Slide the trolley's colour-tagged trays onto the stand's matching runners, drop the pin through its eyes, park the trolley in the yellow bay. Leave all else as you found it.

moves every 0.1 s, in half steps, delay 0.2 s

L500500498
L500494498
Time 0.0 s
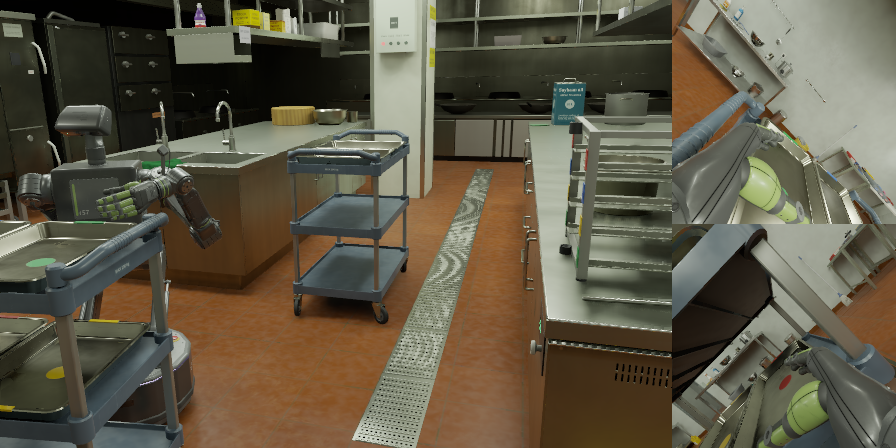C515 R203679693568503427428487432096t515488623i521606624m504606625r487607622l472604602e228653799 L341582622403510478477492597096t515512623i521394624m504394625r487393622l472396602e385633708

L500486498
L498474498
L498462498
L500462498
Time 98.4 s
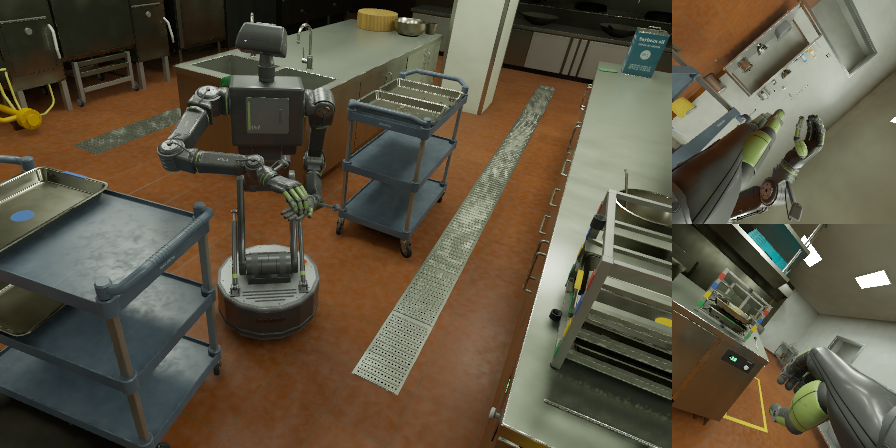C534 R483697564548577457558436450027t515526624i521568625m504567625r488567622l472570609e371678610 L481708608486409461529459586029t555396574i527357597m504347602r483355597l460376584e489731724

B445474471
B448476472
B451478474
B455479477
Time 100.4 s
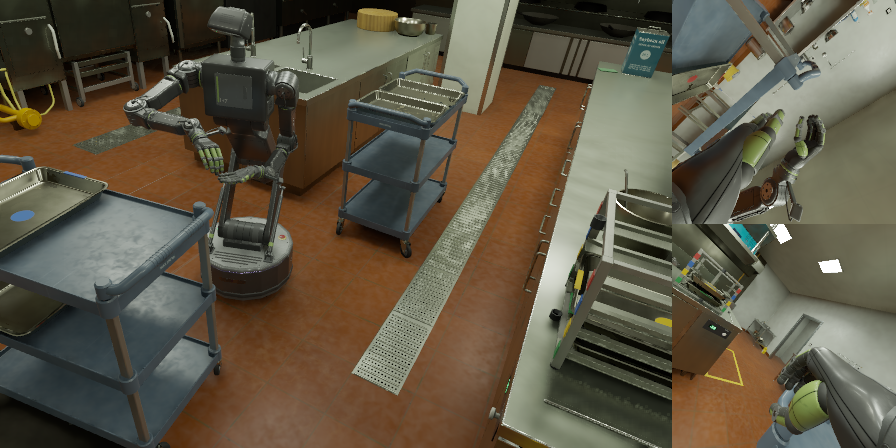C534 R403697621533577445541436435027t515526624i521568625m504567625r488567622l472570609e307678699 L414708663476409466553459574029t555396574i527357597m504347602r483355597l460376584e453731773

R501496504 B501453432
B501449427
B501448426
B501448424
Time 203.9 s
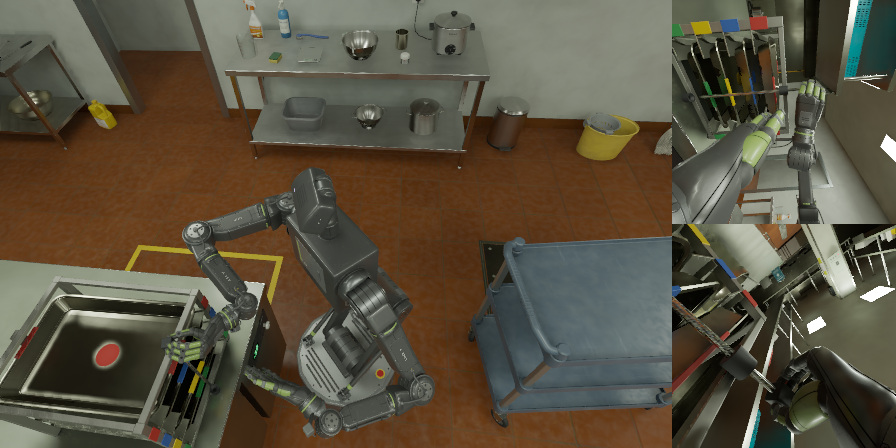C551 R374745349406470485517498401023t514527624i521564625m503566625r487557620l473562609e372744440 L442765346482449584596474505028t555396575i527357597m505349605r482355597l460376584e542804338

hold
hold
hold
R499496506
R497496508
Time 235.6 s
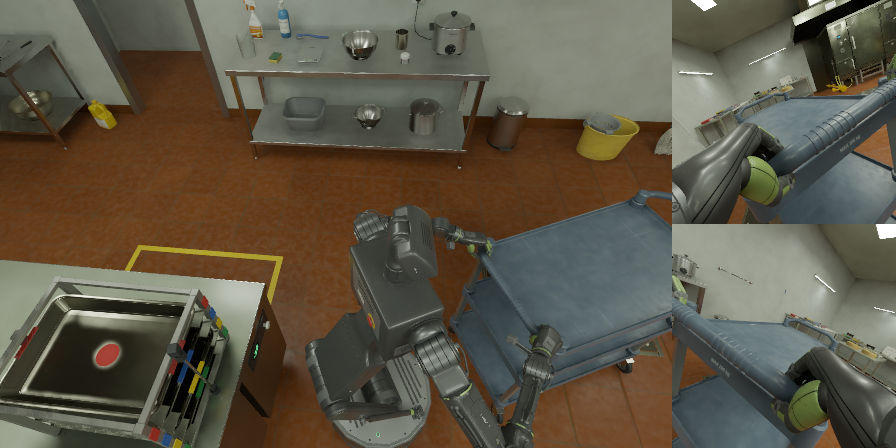C551 R654826388513584552570455555003t517533622i520553625m504549622r488553621l473562609e591791285 L626826467545584470411545493005t516465622i522442626m505447625r488441622l473432609e509806495

B480435574
B479433576
Rt505540479i498476487m501494495r501495498l500495499 B479432577
L495490491502500500500 B480432578
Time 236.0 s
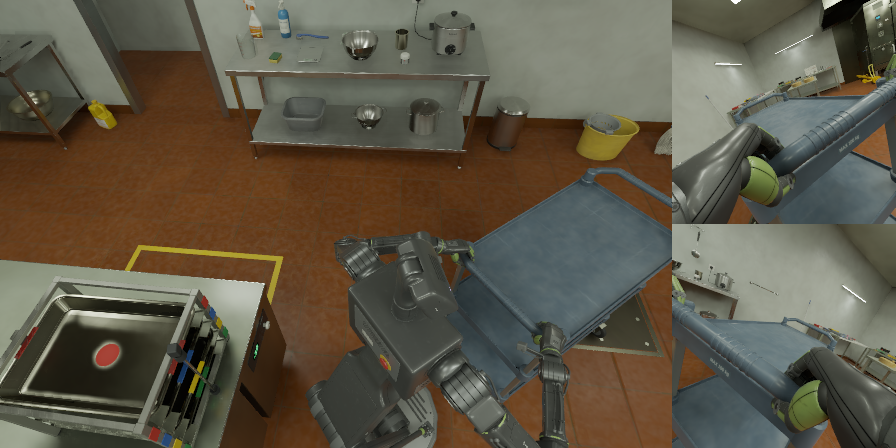C551 R655826389501584554556455570003t517533622i521554625m504549623r487553621l473563610e616791274 L609826460551584481415545473005t516465622i522442626m505447625r487442622l473432609e488806460

B480433578
B480435576
B481436574
B482438571
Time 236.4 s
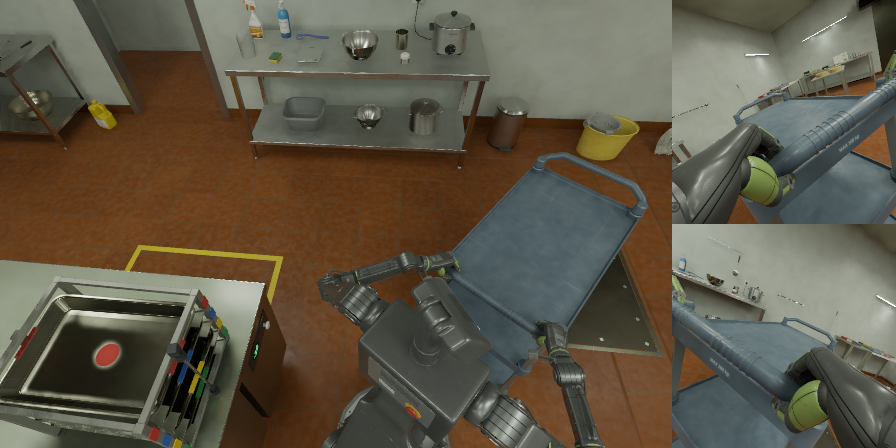C551 R654826389488584553537455581002t517533622i521553624m503549622r487553621l473563610e644790268 L593826447554584494424545454005t516465622i522442626m505447625r487442622l473432609e475806419

Li497524488m500508495r501505498 B482440569
B483444565
B484447562
B484451558
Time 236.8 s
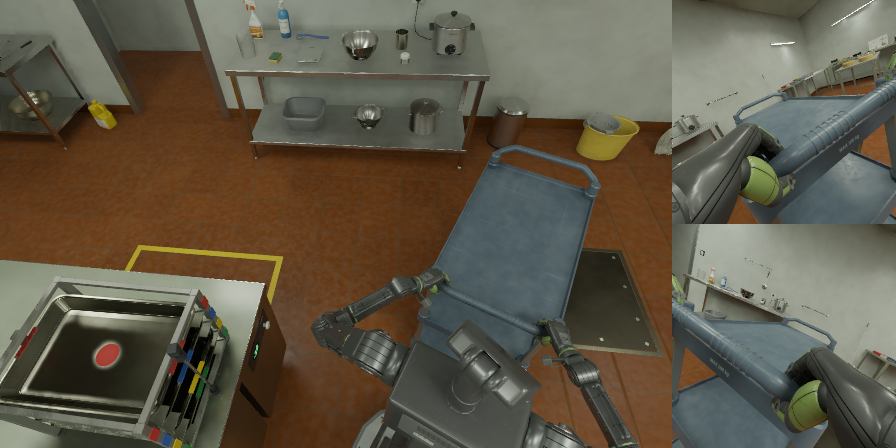C551 R654826390477584549519455587002t517533622i521553624m503549622r488553621l473563610e670791270 L582826432554584506436545438005t516466623i522443625m505448624r487442622l473433609e472806379

B485456553
B487459547
B488464541
B490470535
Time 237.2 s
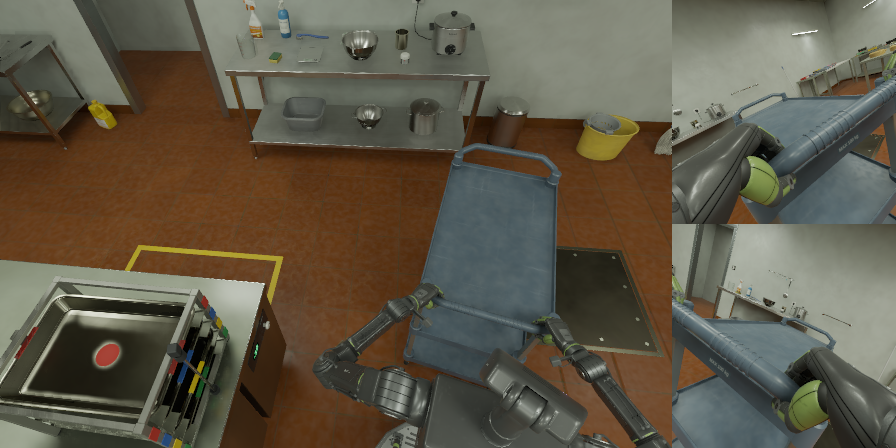C551 R653826391469584544504455589002t517533622i521553624m503549622r488553621l473563610e691791276 L575826421552584514447545428005t516466623i522444625m505448624r488442622l473433609e475805346

B491475529
B493481522
B495486515
Rt506539480i498477489m501493496r501494497l499494499 Lt503461478i497523490m500508496r500504499 B498493508
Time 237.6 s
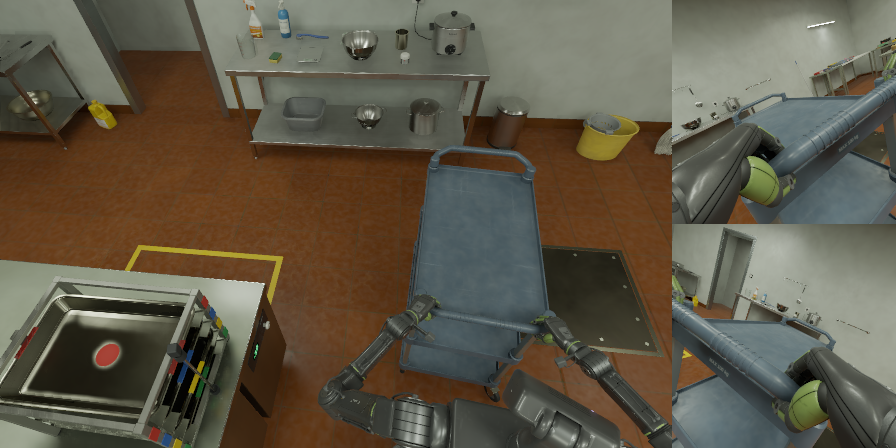C551 R652826391464584540492455589002t517534622i521553624m503549622r487553621l473563610e703790282 L570826410550584521457545422005t516466623i522444624m505448624r488443621l473434609e481806327

B500498503
L498490500 B502500502
B505499504
Li498524489r501505498 B508498506
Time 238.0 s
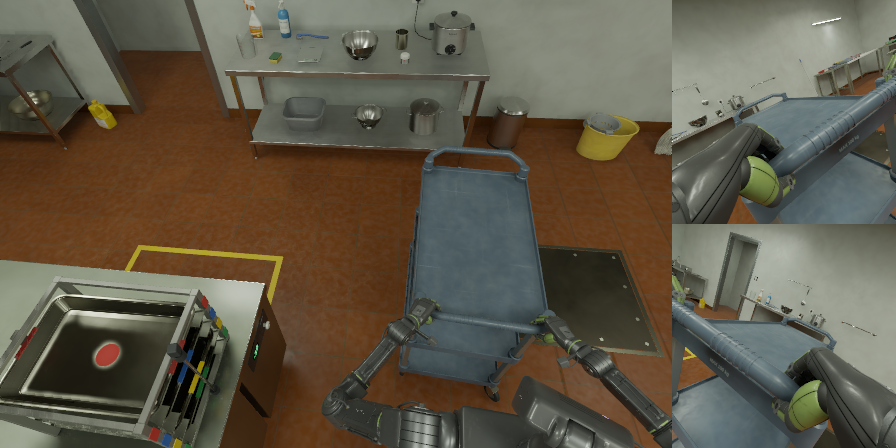C551 R652826391462584539489455589002t517534622i521553624m503549622r488553621l473563610e706790283 L570826407549584523459545421005t515466623i522444625m505448624r487443622l473434609e483806322

B511497509
B514497511
B517497513
B520497515
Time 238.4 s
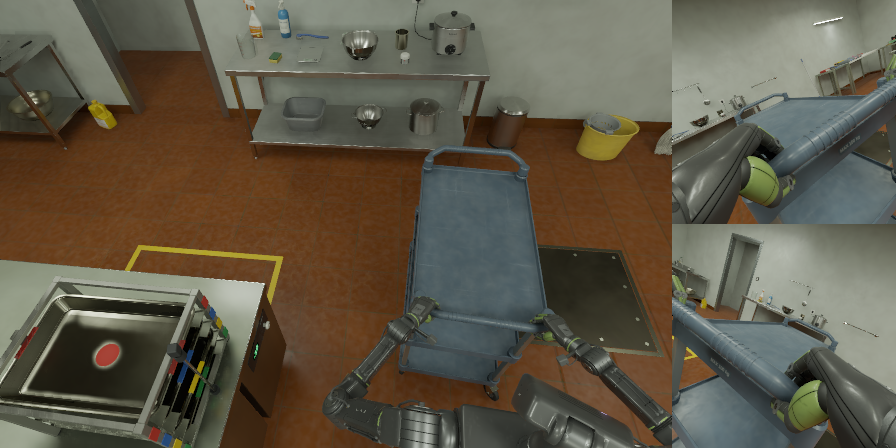C551 R652826393462584538488455588002t518533622i521552624m503548622r488552620l473561610e708790287 L569826410549584524460546420005t515466623i522444625m505448624r488443622l473433609e485806324

B523496517
B525495518
B528494520
Li498522490m499506497 B530494522
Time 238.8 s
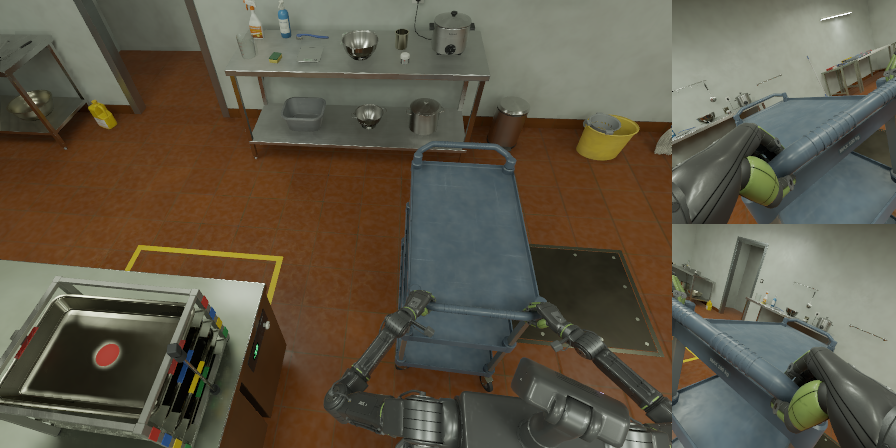C551 R649826405460584537484454588002t518533622i521552624m503548622r488552620l473562610e710790302 L566826417548584526464545418005t515467623i522445625m505448624r488443622l473434609e485806328

B533494523
B536493525
Rr501495498l499494499 B538492527
B540492529
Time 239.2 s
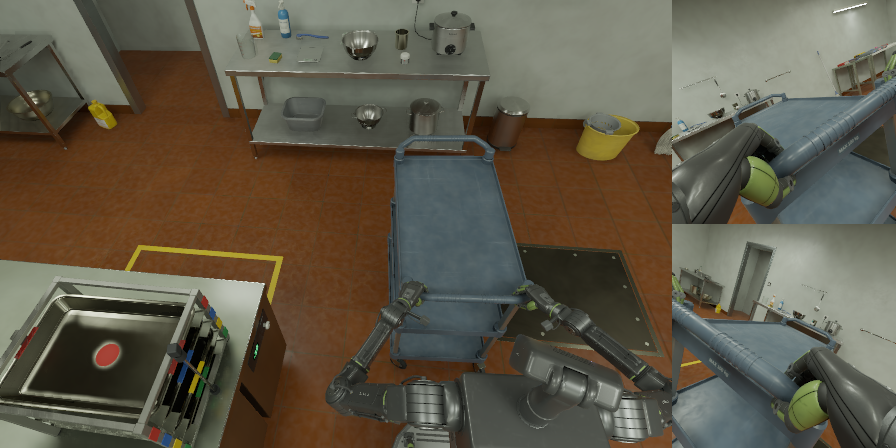C551 R645826422458584534478455586002t517533622i521553624m503548622r488552620l473562610e713790323 L561825428546584529470545416005t515467623i520445625m504449624r488444621l473435609e487806333

B542493531
B545492533
B547492535
B549491537
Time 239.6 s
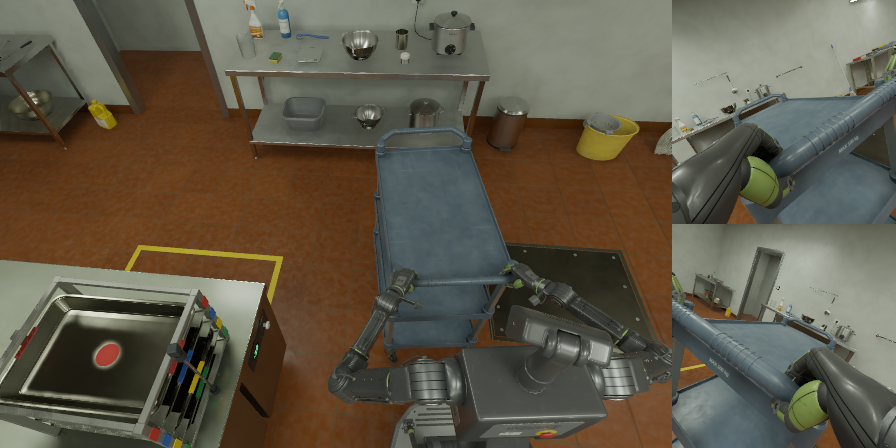C551 R638826444455584530470455584002t517533622i521553624m503548622r488552621l473562610e714790351 L554825443543584533477545414005t515467623i520445625m504449624r488444621l472435609e488806341

Rl499494498 B550491538
Lt505460478i500524489m501507496 B552491539
Lt507462479i500526487m501510493r501508497 B554491541
Rt503541479m502496498r500497499l500496500 B556491543
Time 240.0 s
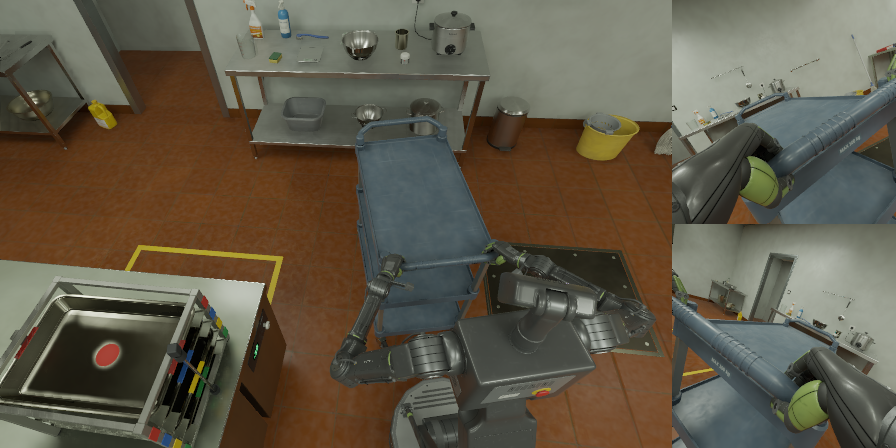C551 R628826467452584525463455581002t518533622i521552624m503548622r488551620l473561610e713790385 L545826459540584537485546412005t514466622i520443625m504447625r488442622l472433609e489806352

B557491543
B559490545
B559490545
B560490545
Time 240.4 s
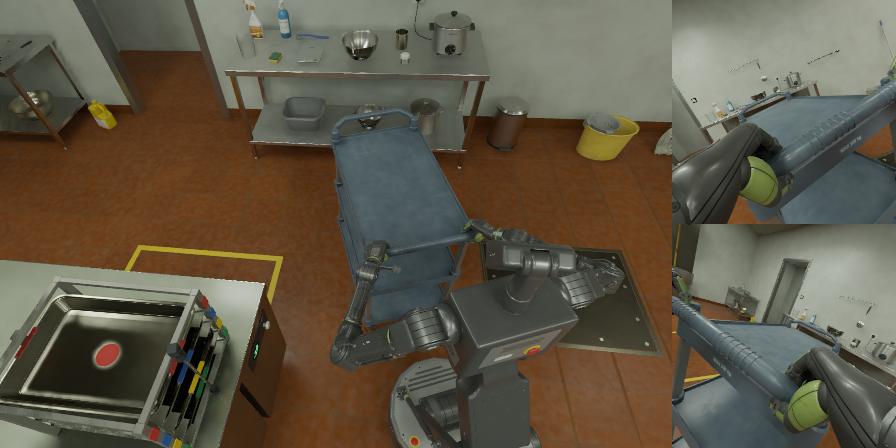C551 R611826497449584518452455575002t519532622i521551624m505547622r488550620l474559610e706790424 L529826479535584542497546411005t513464622i520442625m503446625r487440623l472430610e488806364

B562490546
Ri498479489r501496499l499495499 B563489546
B564489547
B564489546
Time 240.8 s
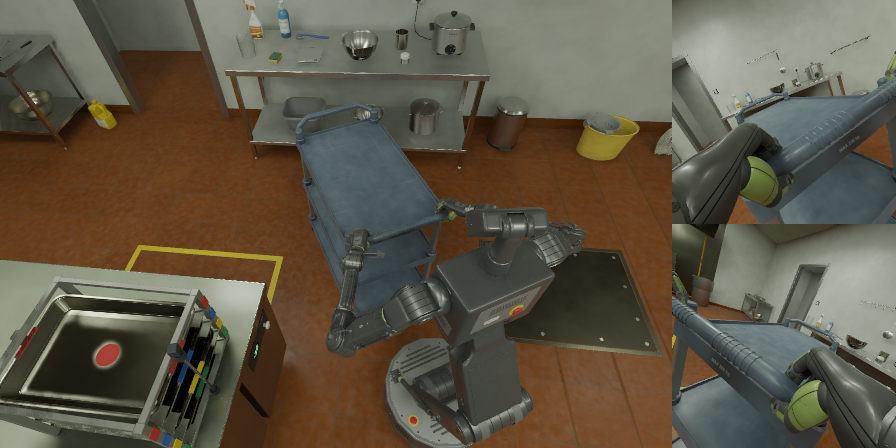C551 R588826525447584511442455568002t518532622i521552624m505547622r488551620l474560610e693790465 L510826494528584546509546411004t514464622i520443625m503446624r488442622l472432610e486806375

B564489546
B564489547
B564489547
B565489548
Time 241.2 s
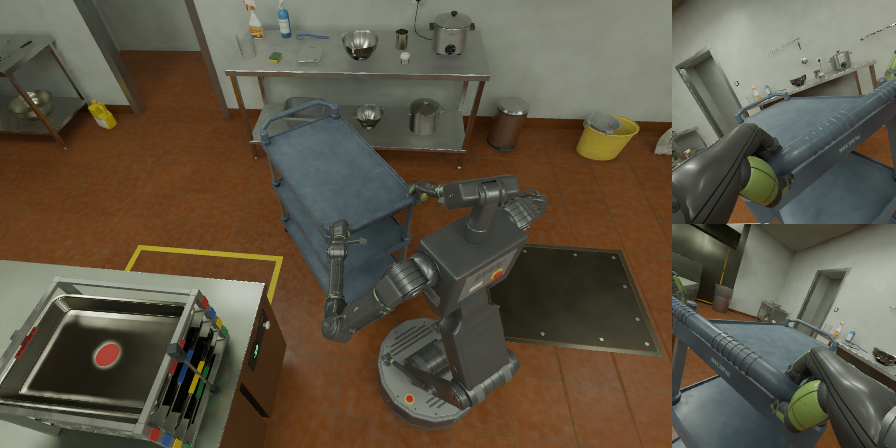C551 R560826550446584503433455558002t518532622i521552624m505547622r488550621l473560610e673790507 L488826508521584550522546414004t514464622i520443625m503447624r488442622l472432610e482806387

Rr500496498l500494498 B565489548
B564489548
B565489548
B564490547
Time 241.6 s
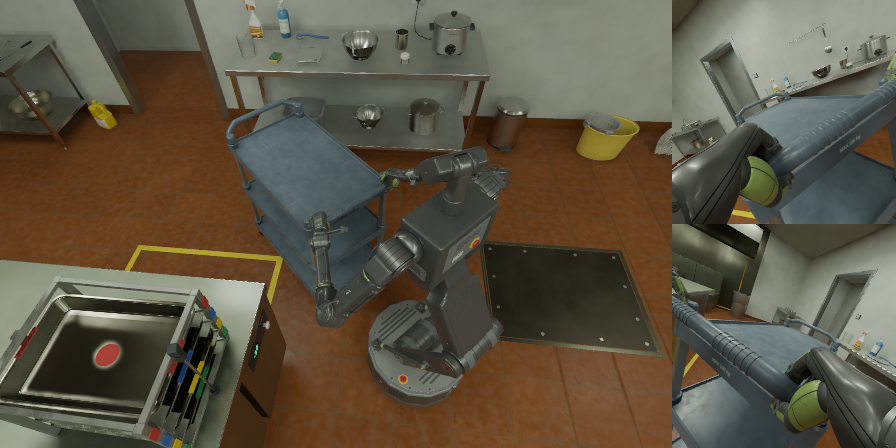C551 R530826572446584496425455548002t518532622i521551624m505547622r488550621l474560610e648790545 L465826520514584553535546418004t514464622i520443625m503446624r488442622l472431610e476806399

B563490547
B562489546
B561489546
Rr501496498l500496499 B561490545
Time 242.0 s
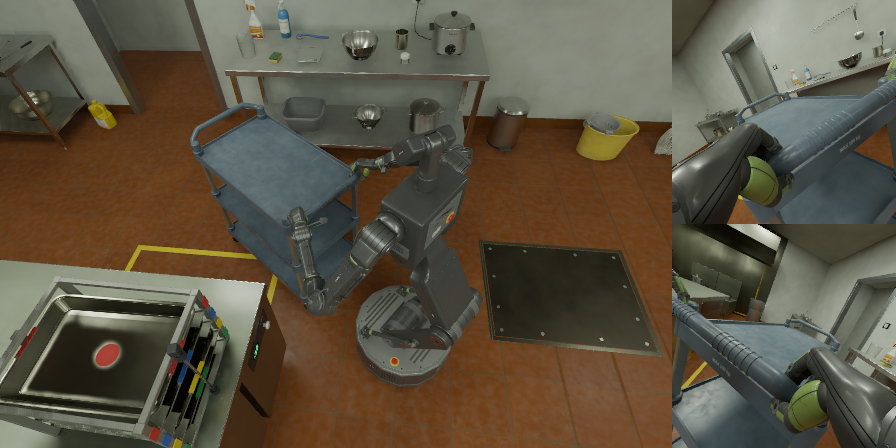C551 R501826587447584489419455538002t518532622i521551624m505547622r488550621l474559610e617790579 L442826527507584554545546423004t514464622i520443625m503446624r488441623l472431610e468806409

B560490544
B558490542
B557490542
B556490541
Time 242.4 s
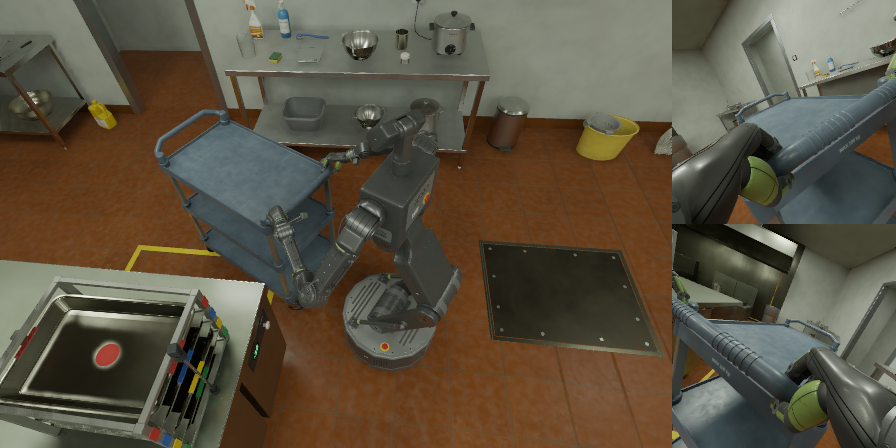C551 R467826598449584481415455526002t518532622i521551624m505547622r488550621l474560610e584790607 L418826531499584554555545430004t514464622i520443625m503447624r488442622l472432610e460806418

B553490539
B552491537
B550491536
B548491535
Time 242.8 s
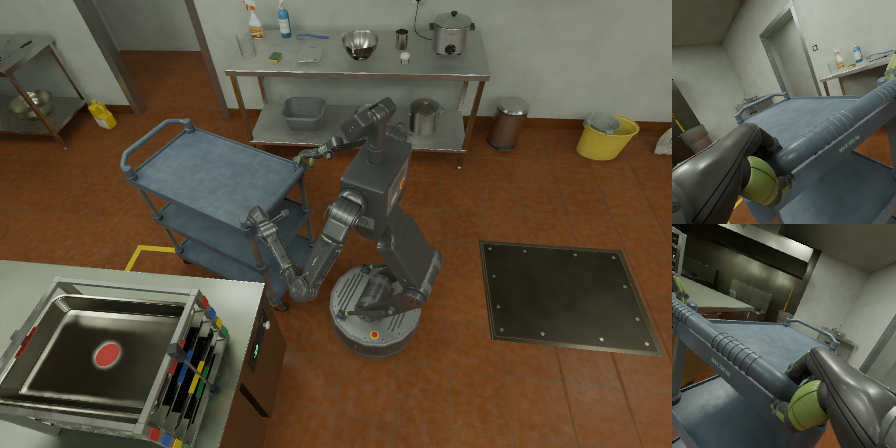C551 R431826605453584474412455514002t518532622i521552624m505547622r488550621l474560610e550790628 L392826531491584554565546439004t514464622i520443625m503447624r488442622l472432610e451806424

B546491534
B544492533
B542493532
Rt505541479m499496497l499495499 B540493530
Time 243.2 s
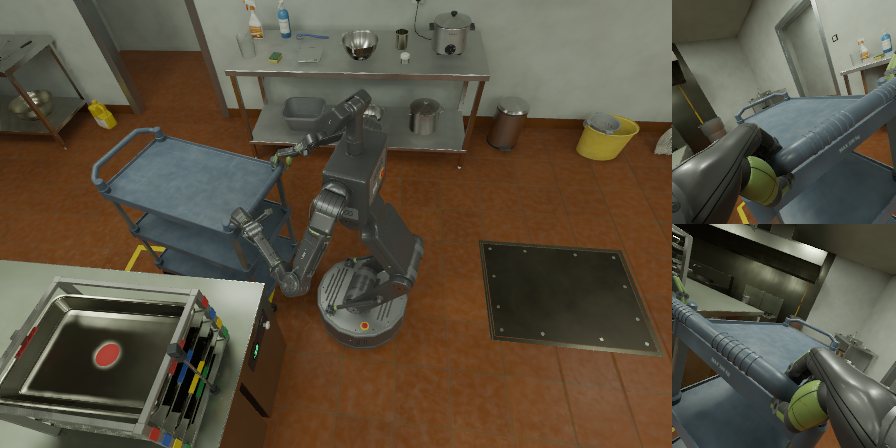C551 R403826607456584469411455504002t518532622i521552624m505547622r488550621l474560610e519790643 L372826529486584552571546446004t514464622i520443625m503447624r488442622l472432610e443806430

B538493528
B535493526
B532494524
B530494522
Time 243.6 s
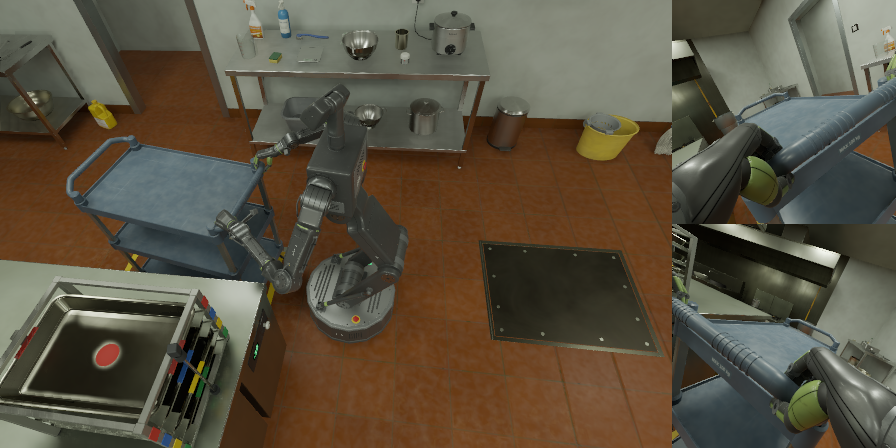C551 R380826606459584465411455496002t519532622i521551624m504547622r488550621l473560610e492790652 L356826526481584551575546453004t514464622i520443625m503447624r488442622l472432610e435806433

B527495520
B524495518
B521496516
B518496514
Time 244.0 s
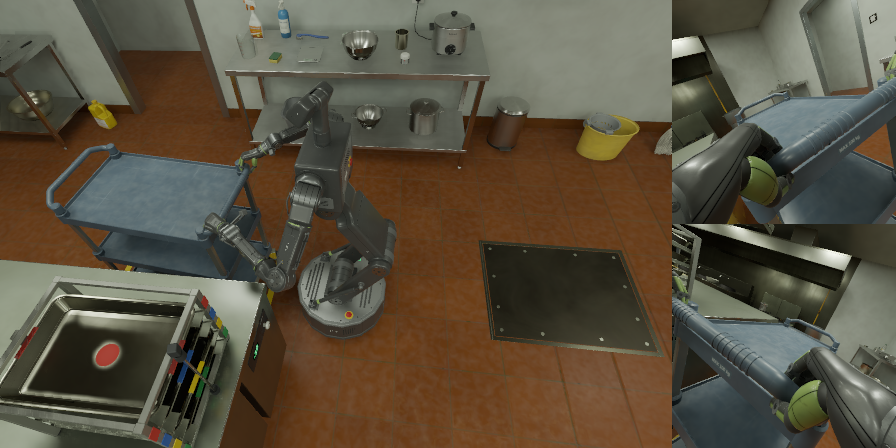C551 R364826604461584463411455490002t519532622i521552624m504547622r488550621l473560610e471790658 L345826523478584550578546458004t514464622i520443625m503447624r488442622l472432610e430806435

B516497511
B513497509
B510498507
B507499505
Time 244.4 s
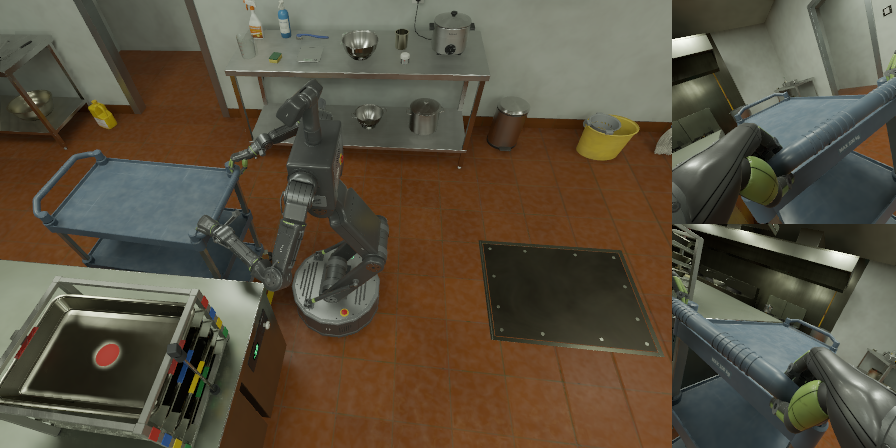C551 R351826602463584461412455486002t519532622i521552624m504547622r488550621l473560610e457790661 L337826520475584548580546462004t514464622i520443625m503447624r488442622l472432610e426806437

B505499503
hold
hold
hold
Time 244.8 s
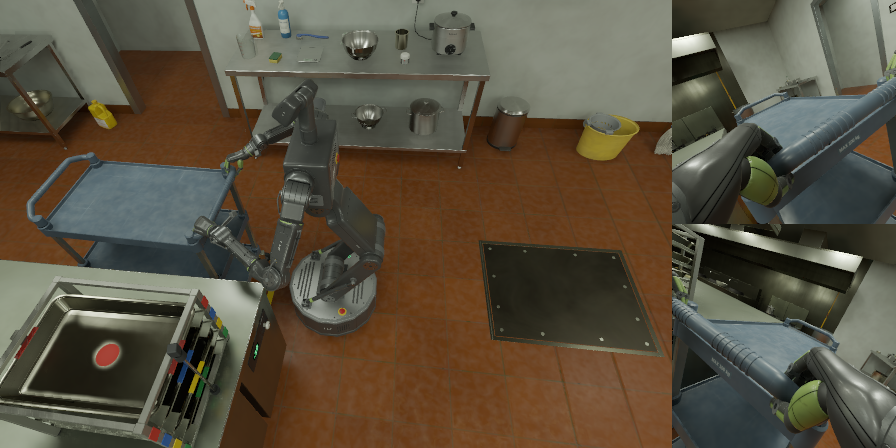C551 R347826601464584460412455484002t519532622i521552624m504547622r488550621l473560610e452790662 L334826518475584548581546463004t514464622i520443625m503447624r488442622l472432610e425806437

R498490500
R496490500 L507488491
R492490499 L505488491
R486490498500500500500 L501488490500496500500
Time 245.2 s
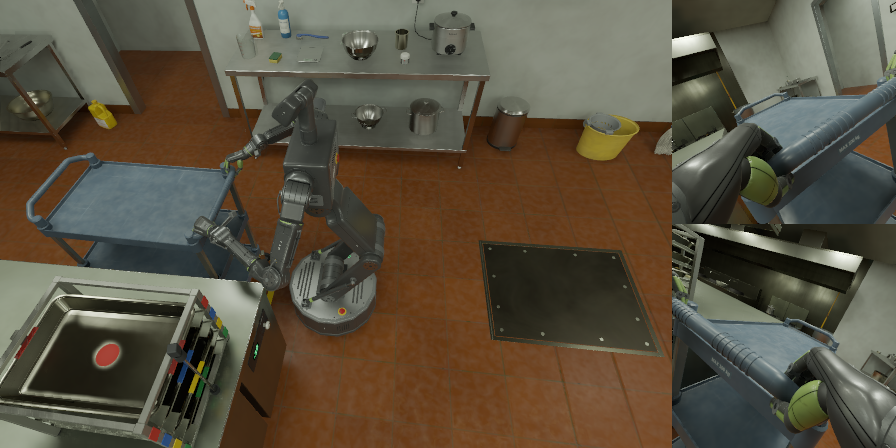C551 R347826601464584460412455484002t519532622i521552624m504547622r488550621l473560610e452790662 L334826518474584548581546463004t514464622i520443625m503447624r488442622l472432610e425806437

R482488498i498480490m501495497r500495497 L498488488
R478488497500500500500 L498486488
R478488497 L498486488500496500500
R480488500500500500500 L497486490
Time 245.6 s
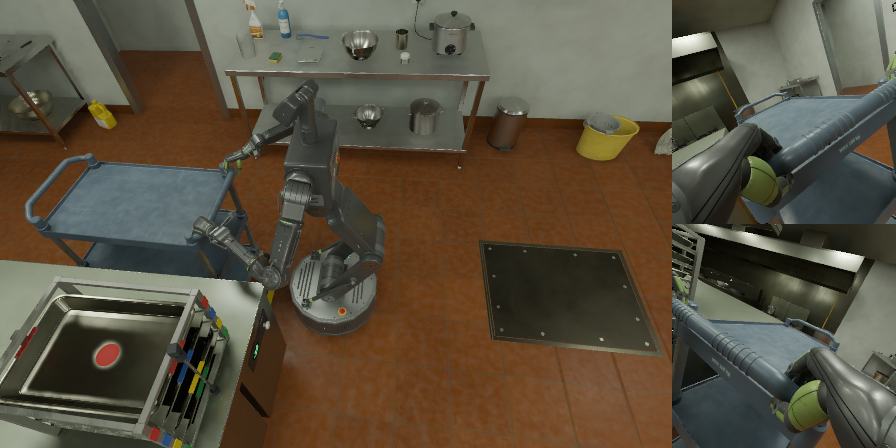C551 R345826601464584460412455483002t519532622i521552624m504547622r488550621l473560610e450790662 L333826518474584548581546464004t514464622i520443625m503447624r488442622l472432610e424806437

R484486500 L501486490
R488486501 L503486490500496500500
R490486501500500502500 L505486491
hold
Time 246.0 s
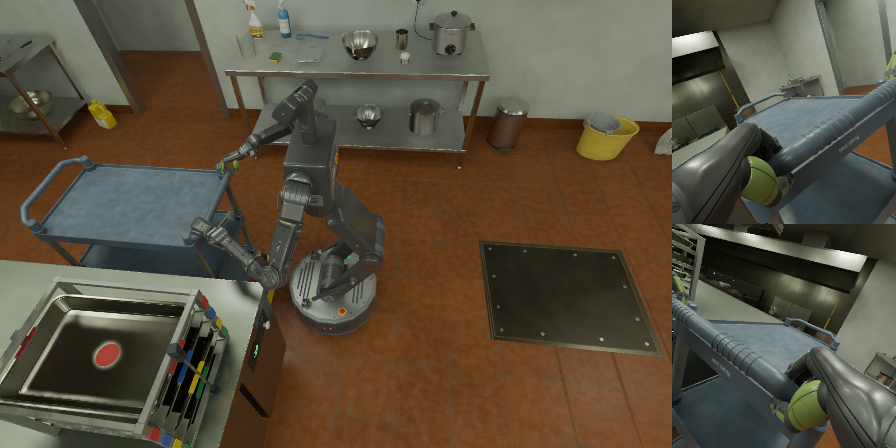C551 R342826600465584459413455482002t519532622i521552624m504547622r487550620l473560610e446789661 L331826517474584548582545465004t514464622i520443625m503447624r488442622l472432610e423806438

L507486493
R496486501
hold
hold
